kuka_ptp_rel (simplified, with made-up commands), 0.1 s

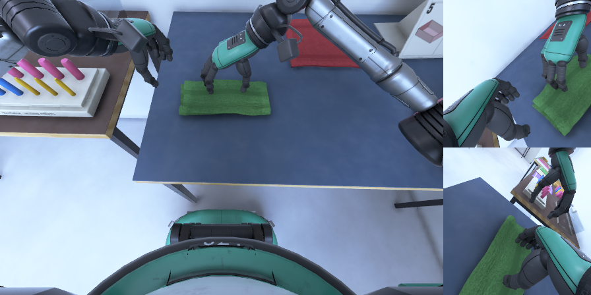R joints 73 34 -57 100 87 -76 -35, 497 -15 48, 0 1 -100, 0 100 1, 70, tips 15 4 124, 21 89 125, 4 89 125, -12 90 122, -27 91 109. L joints 56 60 -39 133 49 -72 43, 504 143 104, 14 -10 -98, -94 30 -16, 60, tips 15 -9 125, 21 -84 125, 4 -84 125, -12 -85 122, -27 -87 109. Torso joints 153. Base. Head 0 52. Camera 175 0 388, 40 0 -91, 0 -100 0

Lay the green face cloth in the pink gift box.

R: PTP_REL {A1 -0.44, A2 -0.17, A3 -0.23, A4 -0.28, A5 -0.39, A6 0.42, A7 -0.31}
R: GRIP(70.9)
L: GRIP(60.2)
